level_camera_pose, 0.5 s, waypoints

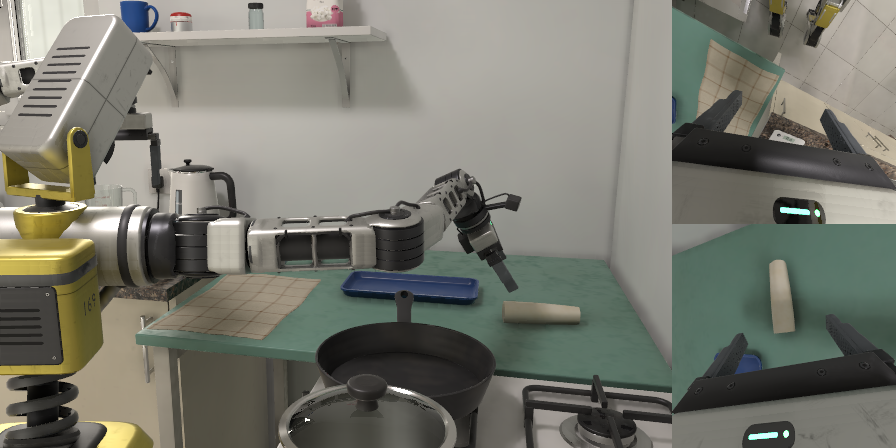R 337 363 1214, 55 82 16, -5 23 -97, 110. L -399 168 1171, 0 100 0, -100 0 -1, 110. Base. Camera 484, 0 21 98, 100 1 0
R584591553555582516495523403110 L400542543500600500400500499110 B500500500

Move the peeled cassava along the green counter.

R591592557566574511488525404110
